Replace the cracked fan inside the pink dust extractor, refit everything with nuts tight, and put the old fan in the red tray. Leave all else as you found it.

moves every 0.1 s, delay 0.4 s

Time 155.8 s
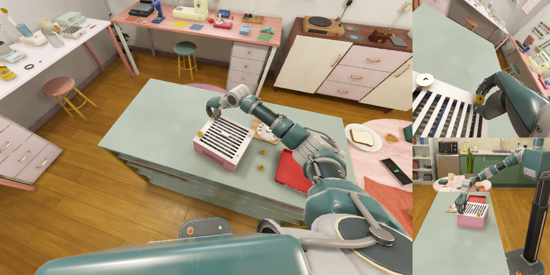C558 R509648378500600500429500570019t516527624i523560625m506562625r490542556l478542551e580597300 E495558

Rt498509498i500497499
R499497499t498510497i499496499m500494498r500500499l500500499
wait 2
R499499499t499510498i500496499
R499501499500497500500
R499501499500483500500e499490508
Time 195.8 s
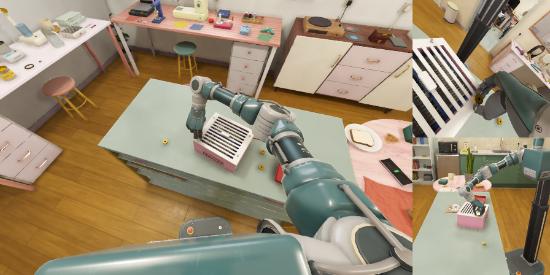C558 R493647351499600500495500400019t515526624i524560625m506558625r490542556l478542551e543584319 E495558

R499497500
hold
R499498499
hold
hold
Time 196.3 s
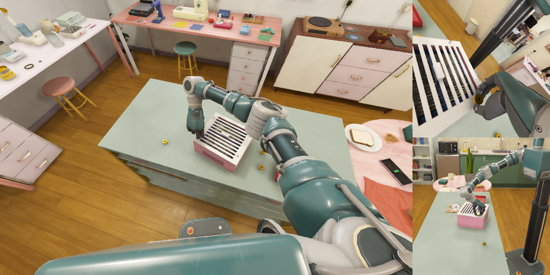C558 R493646351500600500505500400019t514526624i524560625m506559625r490542556l478542551e542583319 E495558

hold
R499498499
hold
R499498499
Rm500496499r500501499
hold
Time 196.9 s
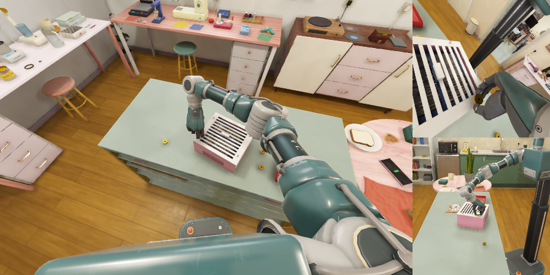C558 R493646351500600500505500400019t514526624i524560625m506559625r490542556l478542551e542583320 E495558

hold
R500494499t501506498i499496499m500497498e501494503
R499490499500501500500e502490504
R495488500500504500500t501506499i500497499m500498499r500500501e500489504
R489489501500509500500t501505499l501499501e496492503
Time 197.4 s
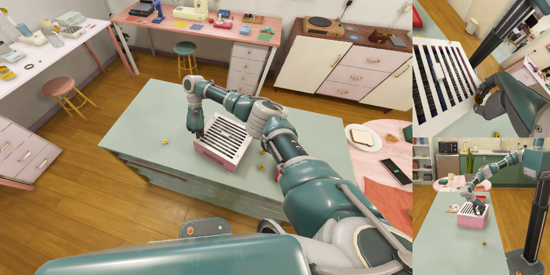C558 R493646351500600500505500400019t515526624i524560625m506559626r490543556l478542551e542583320 E495558

R479493503500516500500r500500501e488497502
R471498505500522500500r500500501
R464504507500526500500t500505499l500500501
R462507508500528500500r500500501
R466509506500528500500
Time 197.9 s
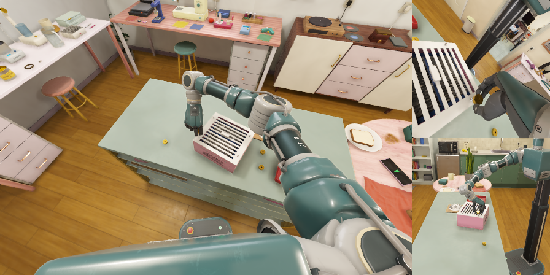C558 R490641352500600500495500400019t515525624i524560625m506559625r490543557l478541552e541578321 E495558

R473511505500529501500
R478514504500529501500
R482517503500529500500r500499501e507511495
R484520502501529500500e511513495
R486523502501529500500e512516493
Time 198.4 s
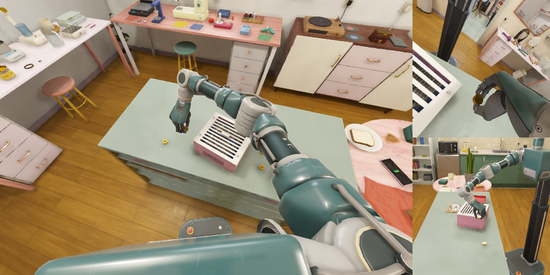C558 R474643356501600500453500412019t515525624i524560625m506559625r490543558l478541553e533581320 E495558

R488526501500529501500e512518491
R490529500500529501500
R493532500501529500500
R495534500501528500500
R496531499501524501500
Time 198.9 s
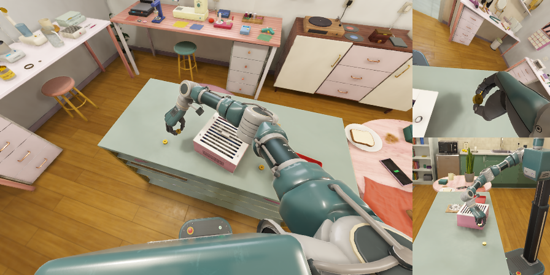C558 R464653359501600500414500448019t515525624i524560625m506559625r490542559l478541553e537588317 E495558

R498527499501519500500
R499519498500512500500
R499512498500506500500
R499507499501503500500
R500504499t500503500i499498500m500499500
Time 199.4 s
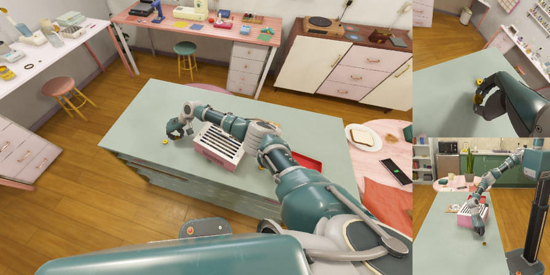C558 R460670359500600500400500497019t515525624i524560625m506559625r490542559l478541553e542597312 E495558

Rt500501500i500499500
R500500499500499500500t500499500i500501500m500501500
hold
R499499498500499500500t500498500i500502500m500502500
Rt500498500i500503500m500503500
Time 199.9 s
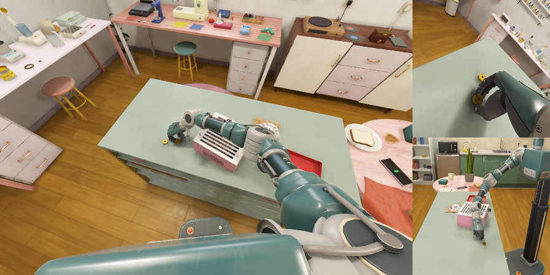C558 R460677359500600500400500509020t515525624i524561625m506559625r490542559l478541553e542601309 E495558

Rt500495500i500508500m500507500r500500501l500500501
Rt500494500i500510500m500512500r500498503l500500502
Rt500497500r500498503l501498505
Rt500501500r500498503
R499499499r500500502
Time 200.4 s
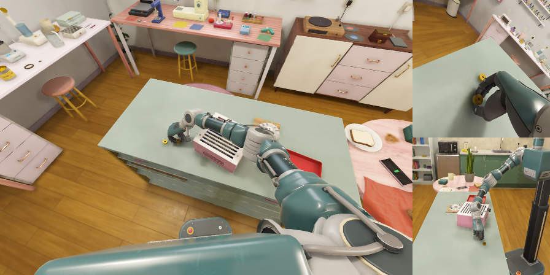C558 R460677359500600500400500508026t515522624i524564625m506562625r490542559l478541553e542601309 E495558

R499494499r500500502l500500502
R500488499r500500502e505492506
R501479499500501500500r500500502
R501471499500503500500
R503468498500508500500r500501501
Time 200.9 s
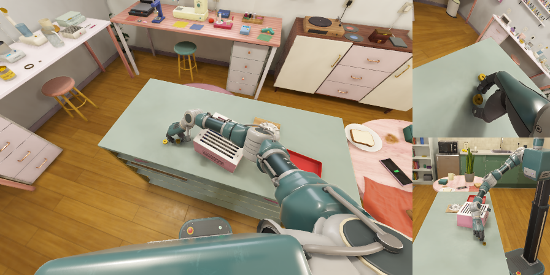C558 R460677359500600500400500508038t515520624i524573625m506573626r490539563l479539558e542600310 E495558

R505468498500513500500
R507470498500518500500
R509471498500522500500t500503500i499497500m500497500
R512473497499525500500t500502500i499499500m500498500
R515475496499527500500t501506499i499497499m500497499r500500498l500500499
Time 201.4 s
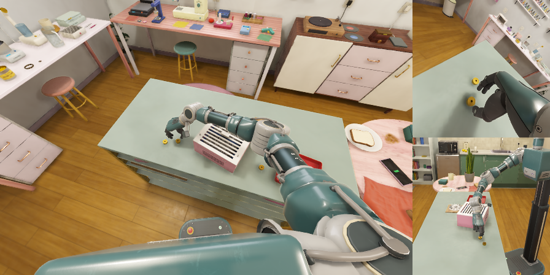C558 R461665359500600500401500514038t515520624i524573625m506573626r490540566l479539559e549595313 E495558

R517476496499528500500t500499500i500499500m500499500r500500501l500500501
R519477497499528500500t500503500i500498500m500498500r500500499l501500500
R522478497500527500500t500500501i501500500r500500501l501500501e516499495
R524480496500527500500t500502500i500499500e515499495
R527482496499528500500t500505499i500497500m500497499r500500498l500500498e514501493
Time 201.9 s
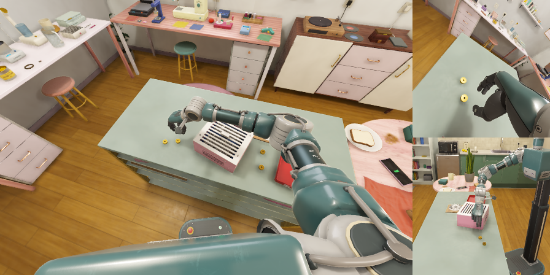C558 R468649358500600500418500557031t515524624i523570625m506570625r490540565l478539559e564590312 E495558

R530484495499528500500t500501500i500499500m500499500r500500501l500499500e513501493
R535484494499528499500t500499500r500500501l500500501
R541484493499527499500m500501500l500500501
R548482493499527500500m500501500
R553482492499527500500
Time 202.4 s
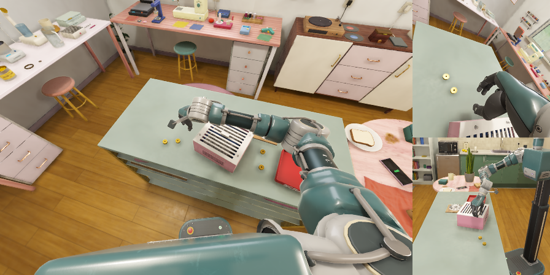C558 R481638357499600500456500590026t515527624i524568625m506568625r490540565l479539559e572591308 E495558

R552483492499527499500e525492488
R547487493499527499500e519493490
R537492494499527499500e511497493
R527497495499526499500e503501497
R517501496499522499500
